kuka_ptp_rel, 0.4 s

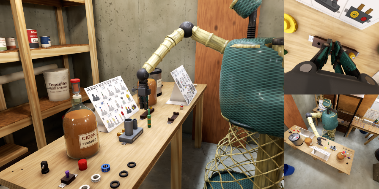R joints 121 -13 50 90 -49 -51 56, 634 285 67, -1 0 -100, 34 -94 0, 10. Torso joints 562. Base. Camera -308 1374 564, 64 -72 -27, -76 -65 -4

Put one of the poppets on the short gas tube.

PTP_REL {A1 2.91, A2 1.81, A3 2.56, A4 0.24, A5 1.75, A6 -3.44, A7 -1.09}
GRIP(7.3)
SET_torso({t1 1.2})
